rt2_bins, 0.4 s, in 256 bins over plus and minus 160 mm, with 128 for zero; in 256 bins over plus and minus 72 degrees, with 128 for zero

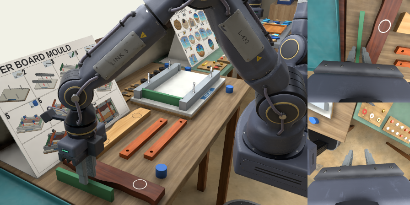R 301 -483 193, 0 0 -100, 48 -88 0, 36. L 412 503 50, 0 0 -100, 6 -100 0, 19. Base. Camera 5 892 515, 45 -77 -45, -86 -50 0

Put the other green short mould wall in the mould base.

0 128 128 128 128 128 128 172 128 127 111 128 128 128 211 128 128 128
